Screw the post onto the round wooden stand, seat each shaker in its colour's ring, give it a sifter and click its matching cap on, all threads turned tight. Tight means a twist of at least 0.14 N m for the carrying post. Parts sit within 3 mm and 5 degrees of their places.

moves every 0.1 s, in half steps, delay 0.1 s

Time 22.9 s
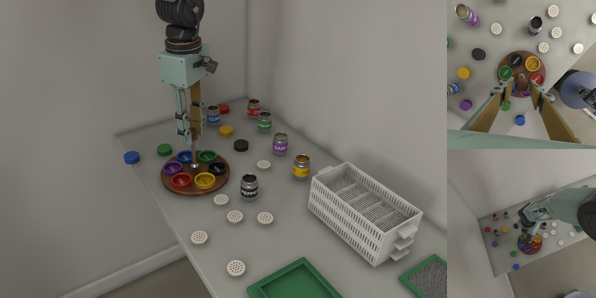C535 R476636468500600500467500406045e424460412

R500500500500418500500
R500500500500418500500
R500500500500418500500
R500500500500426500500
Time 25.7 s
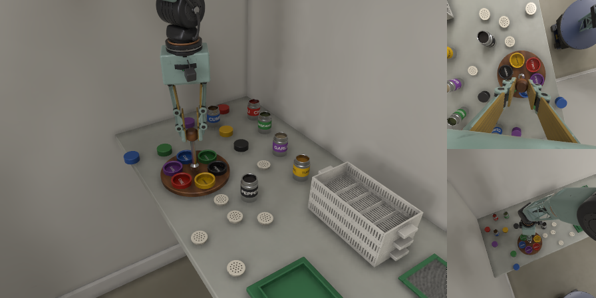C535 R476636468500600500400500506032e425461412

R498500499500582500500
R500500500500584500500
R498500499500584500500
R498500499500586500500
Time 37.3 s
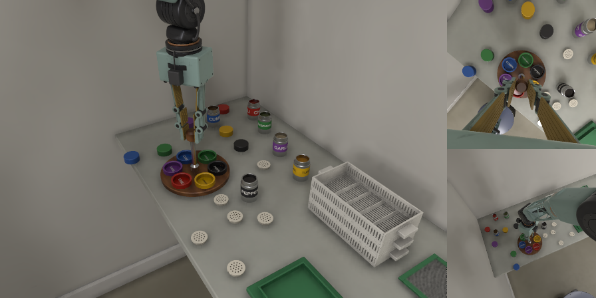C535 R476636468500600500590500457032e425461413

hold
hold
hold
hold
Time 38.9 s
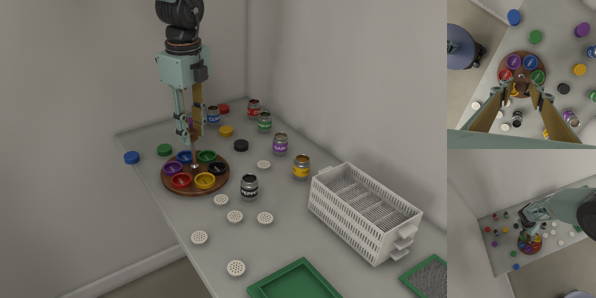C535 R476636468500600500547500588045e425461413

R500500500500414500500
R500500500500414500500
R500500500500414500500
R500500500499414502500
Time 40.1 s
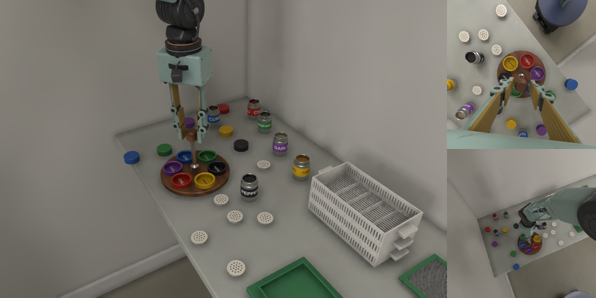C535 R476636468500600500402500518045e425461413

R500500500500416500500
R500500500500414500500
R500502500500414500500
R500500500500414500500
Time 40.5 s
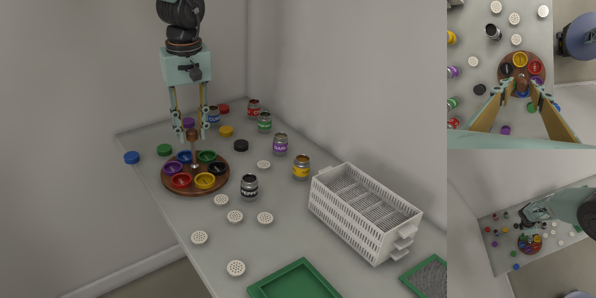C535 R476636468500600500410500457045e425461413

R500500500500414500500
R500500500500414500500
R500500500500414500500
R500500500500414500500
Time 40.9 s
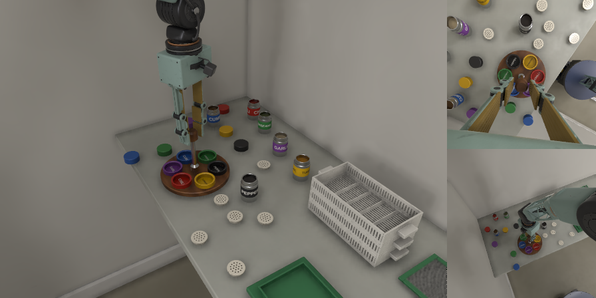C535 R476636468500600500452500412045e425461413

R500500500500414500500
R500500500500414500500
R500500500500414500500
R500500500500416500500
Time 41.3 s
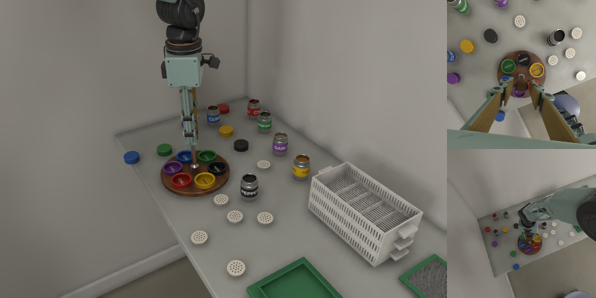C535 R476636468500600500512500401045e425461413

R500500500500428500500
R500500500500458500500
R500500500502486501460
R500500500502500501460
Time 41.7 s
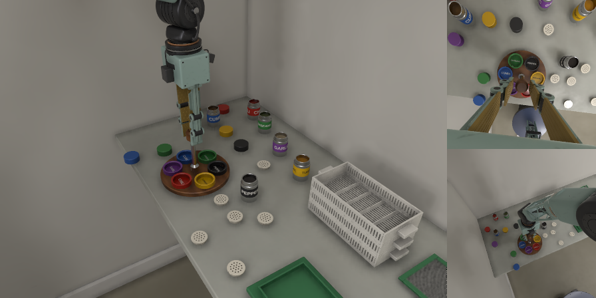C535 R476636468500600500552500414045e425461413

R501500498500502500460
R500500500500502500466
hold
hold
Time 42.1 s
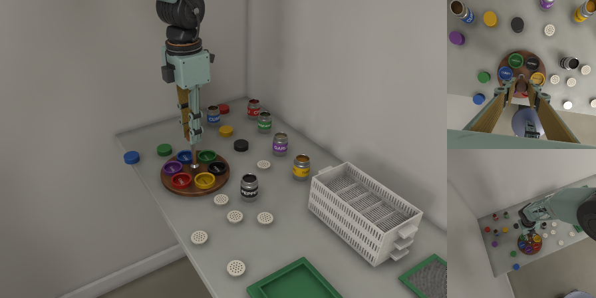C535 R476636468500600500551500414032e425461412

R500500500500512500500
R500500500500544500500
R500500500500572500500
R500500500500582500500
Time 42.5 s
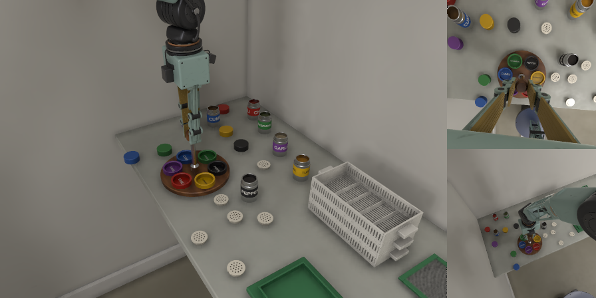C535 R476636468500600500533500405032e425461412

R500500500500582500500
R500500500500582500500
R500500500500584500500
R500500500500584500500
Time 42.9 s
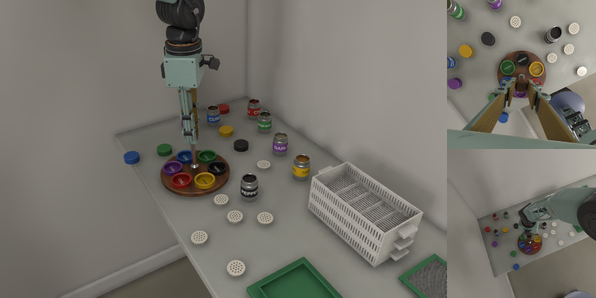C535 R476636468500600500474500403032e425461413

R500500500500584500500
R500500500500584500500
R500500500500584500500
R500500500500582500500
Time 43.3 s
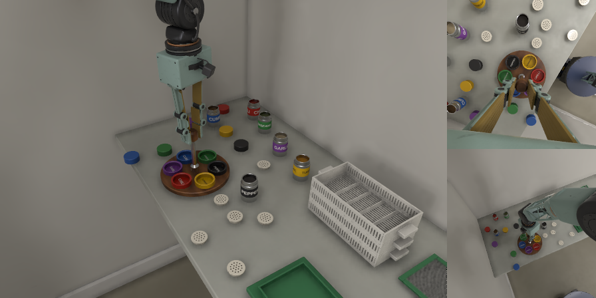C535 R476636468500600500423500436032e425461413

R500500500500584500500
R500500500500586500500
R500500500500586500500
R500500500500584500500
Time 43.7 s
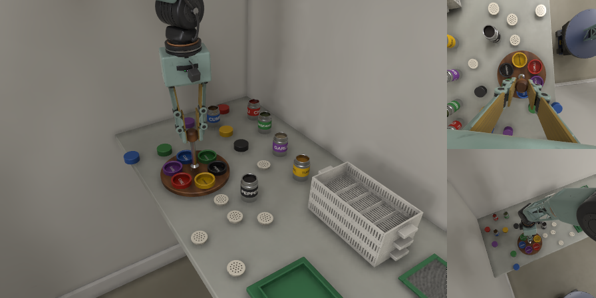C535 R476637468500600500400500492032e425461413

R500500500502584501500
R500500500500584500500
R500500500500584500500
R500500500502584501500
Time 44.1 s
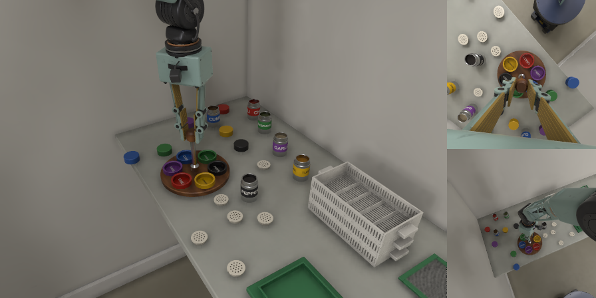C535 R476637468500600500414500550032e425461413

R500500500500586500500
R500500500500586500500
R500500500502586501500
R500500500500586500500
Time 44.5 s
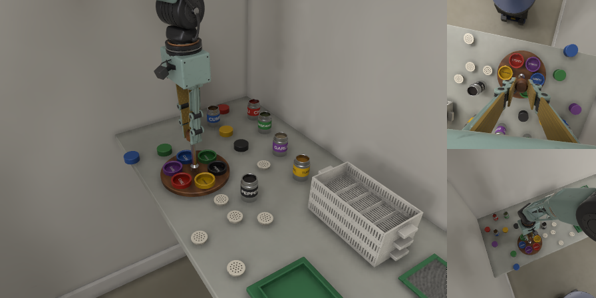C535 R476637468500600500459500591032e425461413

R500500500500586500500
R500500500500586500500
R500500500500586500500
R500500500500586500500
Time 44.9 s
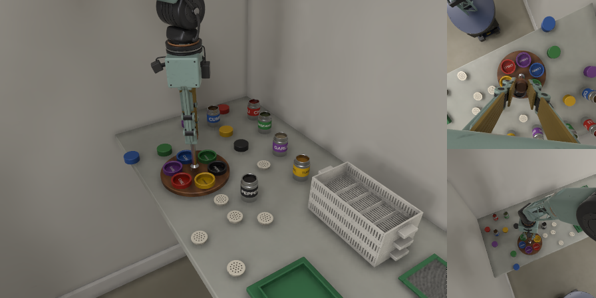C535 R476637468500600500520500598032e425461413

R500500500500586500500
R500500500500586500500
R500500500500586500500
R500500500500588500500
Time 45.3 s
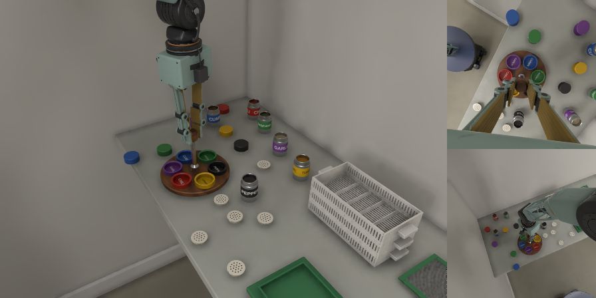C535 R476637468500600500574500568032e425461413

R500500500500586500500
R500500500500586500500
R500500500500586500500
R500500500500586500500
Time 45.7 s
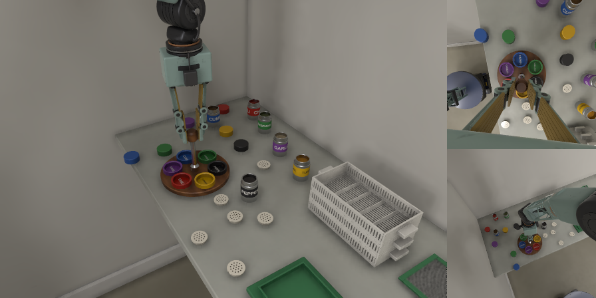C535 R476637468500600500599500512032e425461413

R500500500500586500500
R500500500500570500500
R500500500500538500500
hold
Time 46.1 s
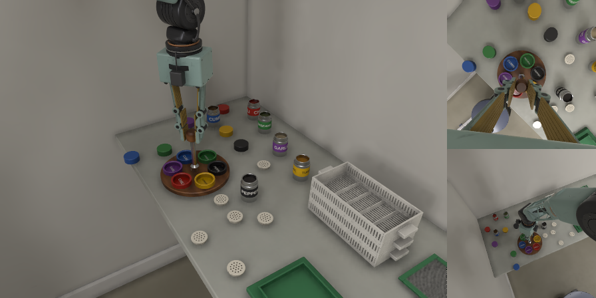C535 R476637468500600500591500459032e425461413

hold
R500500500500500500513
hold
hold
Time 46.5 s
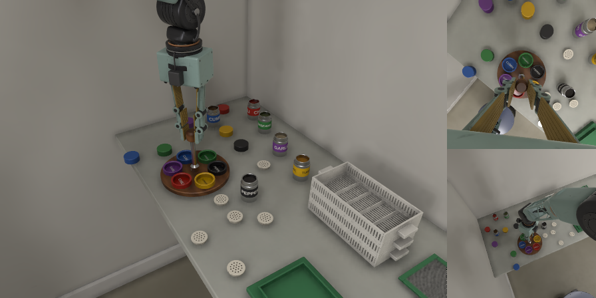C535 R476637468500600500590500457039e425461413

hold
R500500500500496500500
R500500500500468500500
R500500500500436500500
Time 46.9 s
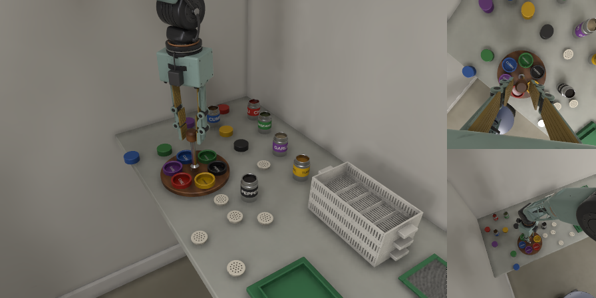C535 R476637468500600500592500460045e425461413

R500500500500418500500
R500500500500414500500
R500500500500414500500
R500500500500414500500
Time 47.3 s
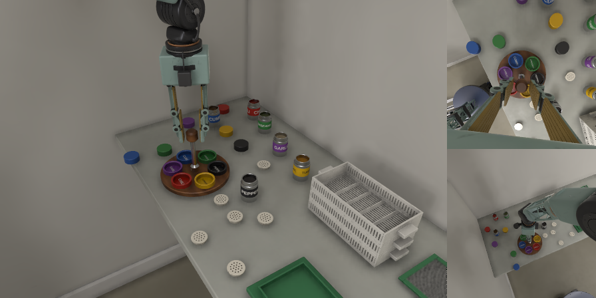C535 R476637468500600500599500517045e425461413

R500500500500414500500
R500500500500414500500
R500500500500414500500
R500500500500414500500
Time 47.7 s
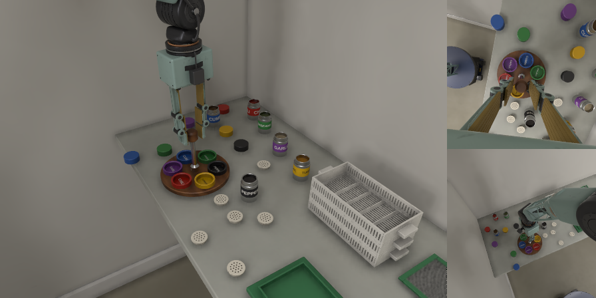C535 R476637468500600500564500577045e425461413

R500500500500414500500
R500500500500414500500
R500500500500414500500
R500500500500414500500
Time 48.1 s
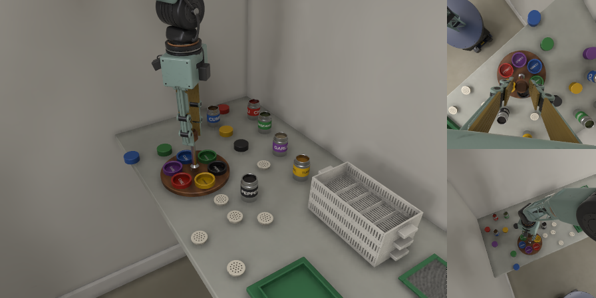C535 R476637468500600500515500599045e425461413

R500500500500414500500
R500500500500414500500
R500500500500414500500
R500500500500414500500
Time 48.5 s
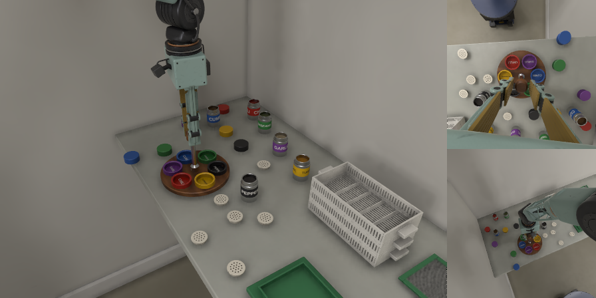C535 R476637468500600500454500589045e425461413

R500500500500416500500
R500500500500414500500
R500500500500414500500
R500500500500414500500
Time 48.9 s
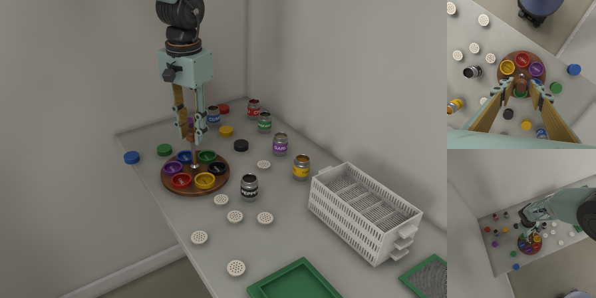C535 R476637468500600500411500545045e425461413

R500500500500414500500
R500500500500414500500
R500500500500414500500
R500500500500414500500
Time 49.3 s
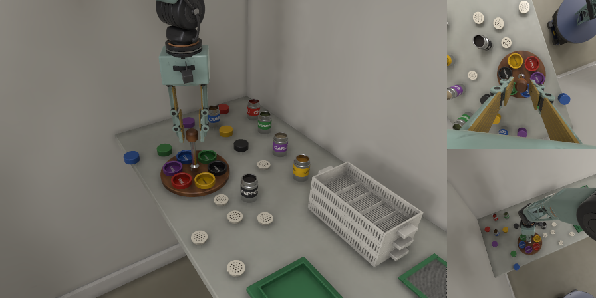C535 R476637468500600500401500485045e425461413

R500500500500414500500
R500500500500416500500
R500500500500416500500
R500500500500414500500
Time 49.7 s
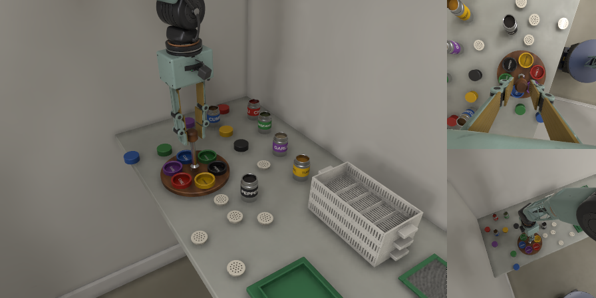C535 R476637468500600500429500430045e425461413

R500500500500414500500
R500500500500414500500
R500500500500414500500
R500500500500414500500
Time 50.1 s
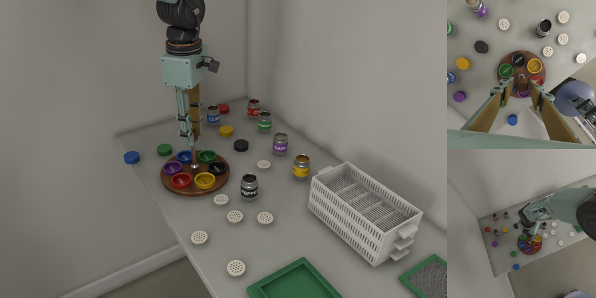C535 R476637468500600500483500401045e425461413

R500500500500414500500
R500500500500414500500
R500500500500434500500
R500500500500468500500
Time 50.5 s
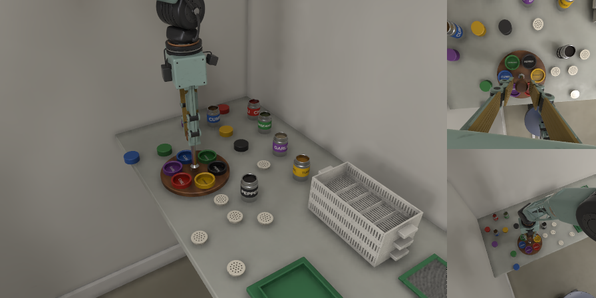C535 R476637468500600500543500410045e425461413

R500500500500492500460
R500500500500500500460
R500500500500500500460
R500500500500500500466
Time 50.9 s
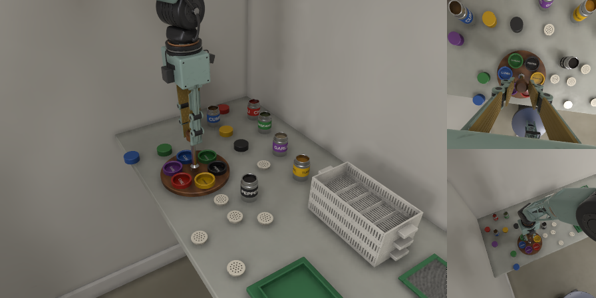C535 R476637468500600500550500414033e425461413

hold
hold
R500500500500520500500
R500500500500552500500
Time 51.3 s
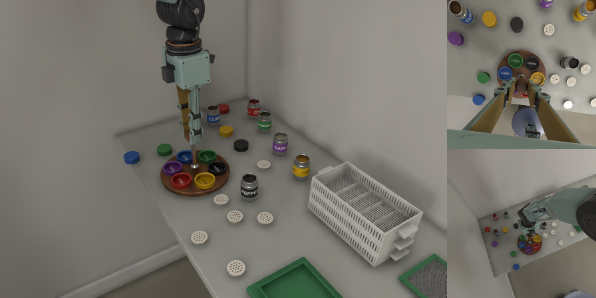C535 R476637468500600500550500413032e425461413

R500500500500576500500
R500500500500584500500
R500500500500584500500
R500500500500584500500
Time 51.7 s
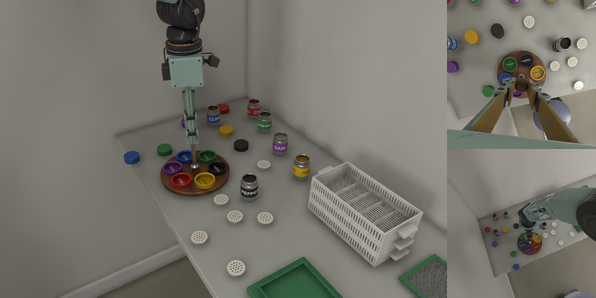C535 R476637468500600500499500400032e425461413

R500500500500586500500
R500500500500586500500
R500500500500584500500
R500500500500584500500
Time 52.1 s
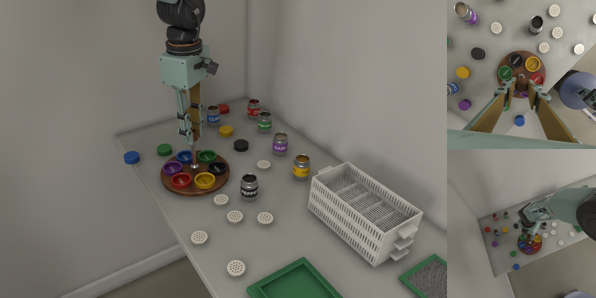C535 R476637468500600500441500419032e425461413

R500500500500584500500
R500500500500584500500
R500500500500586500500
R500500500500586500500
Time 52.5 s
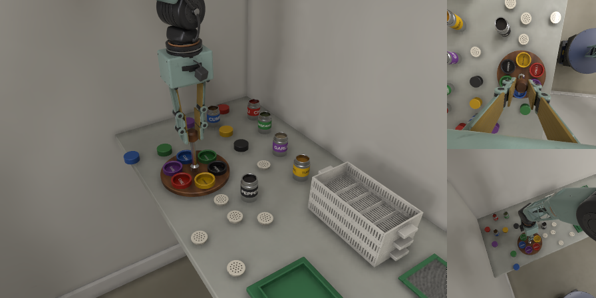C535 R476637468500600500405500468032e425461413

R500500500500586500500
R500500500500584500500
R500500500500584500500
R500500500500584500500
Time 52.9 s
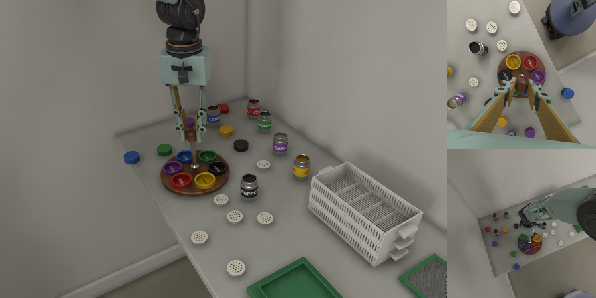C535 R476637468500600500404500528032e425461413

R500500500500586500500
R500500500500586500500
R500500500500584500500
R500502500500584500500
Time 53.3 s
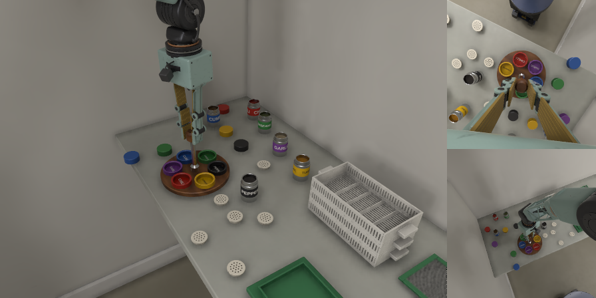C535 R476637468500600500438500579032e425461413

R500502500500584500500
R500504500500586500500
R500504500500586500500
R500506500500584500500
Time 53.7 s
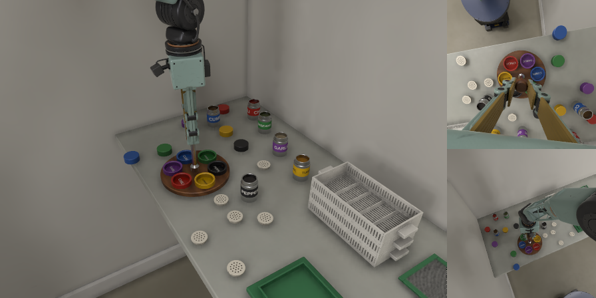C535 R476637468500600500496500600032e425461413

R500506500500584500500
R500508500500584500500
R500508500500576500500
R500510500500560500500
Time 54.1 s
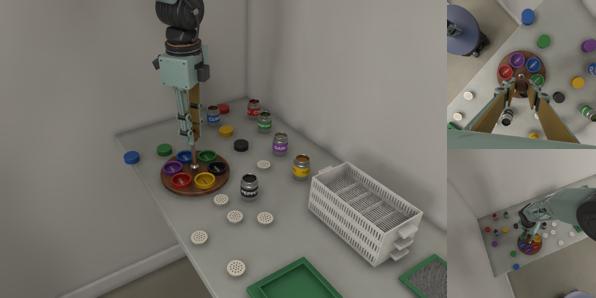C535 R476637468500600500553500585032e425461413

R500510500500550500500
R500512500500544500500
R500512500500544500500
R500512500502546501500
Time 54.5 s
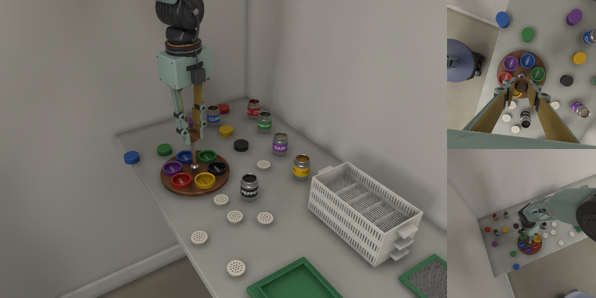C535 R476637468500600500578500562032e425461413

R500512500500546500500
R500512500500548500500
R500512500500538500500
hold
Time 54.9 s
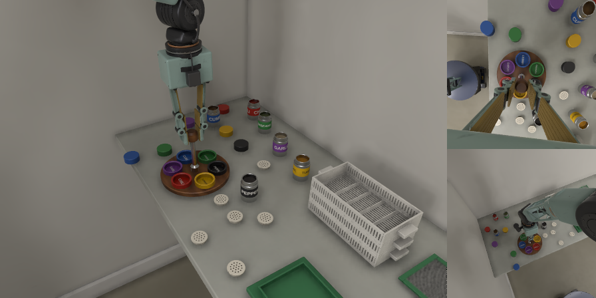C535 R476638468500600500594500535032e425462413

R500510500500508500500
hold
hold
hold
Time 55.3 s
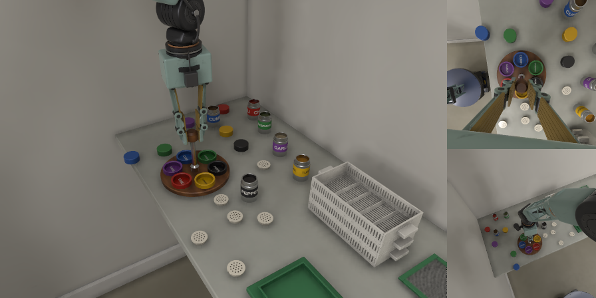C535 R476638468500600500595500531032e425462413

R500506500
R500502500500504500522
R500500500
hold
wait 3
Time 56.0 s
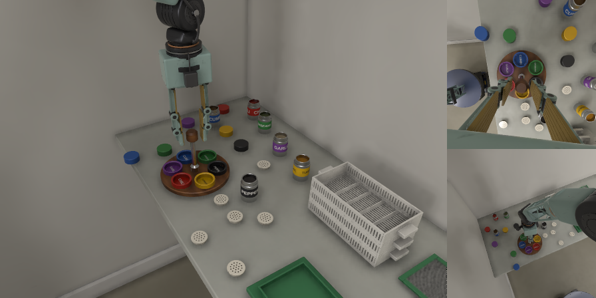C535 R476638468500600500595500530054e425461413

R500496500
R500474500
R502448501502500501506
R505422507
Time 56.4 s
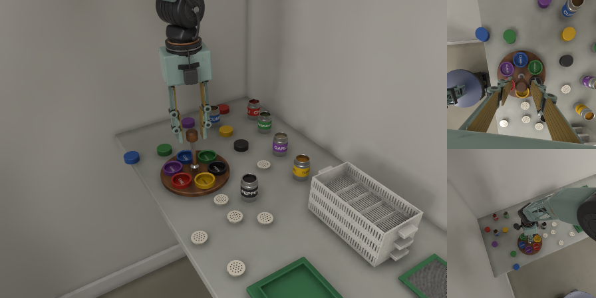C535 R476632468500600500595500530054e423459411

R515412515503502502500
R531424531503504502500
R548448545503504502500
R561486564503504502500
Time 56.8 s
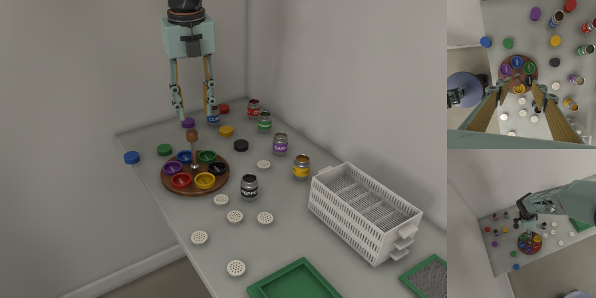C535 R481617474499600503596500528060e421454407

R571510574503504502500
R576530577504504500500
R576540577505504498500
R575542576507504499500
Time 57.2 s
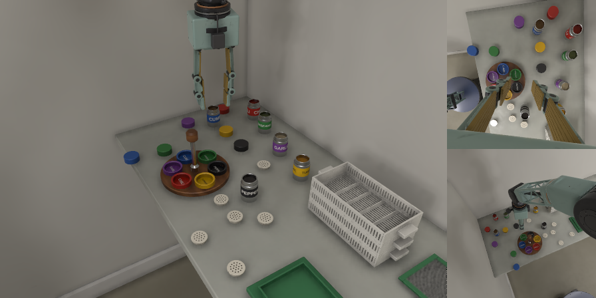C535 R496621489498600504597501525060e431468416

R575542576508504498500
R576544574508504498500
R573544575508504498500
R576544577508504498500
